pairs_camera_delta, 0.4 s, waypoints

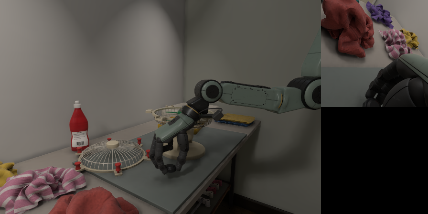R 30 184 602, 0 98 17, -99 3 -17, 26, tips 19 32 149, 31 76 150, 8 78 150, -13 49 72. Base. Camera 347, 0 -98 -17

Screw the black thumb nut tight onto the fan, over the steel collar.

position x=+0 y=-103 z=-18 rotation rx=-0.1 ry=-9.6 rz=-1.9 grip=-16 thumb thumb_x=+2 thumb_y=+16 thumb_z=-4 index index_x=-2 index_y=-9 index_z=-2 middle middle_x=-1 middle_y=-7 middle_z=-2 ring ring_x=+0 ring_y=+2 ring_z=-4
